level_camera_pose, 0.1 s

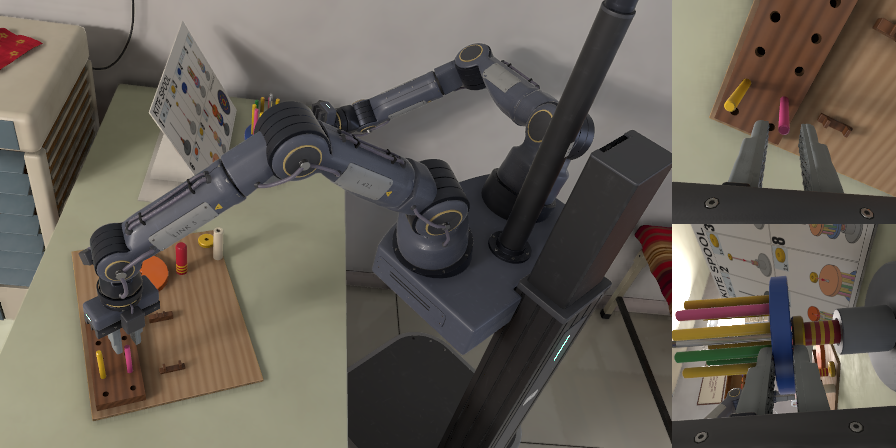R 18 990 1352, -87 0 -49, 0 100 0, 14. L -228 983 690, -1 100 0, 75 1 66, 24. Base. Camera 1100, 10 69 72, 99 -14 0
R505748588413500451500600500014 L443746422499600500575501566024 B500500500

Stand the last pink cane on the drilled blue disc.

R505748588413500451500600500000 L443750422499600500575500566024
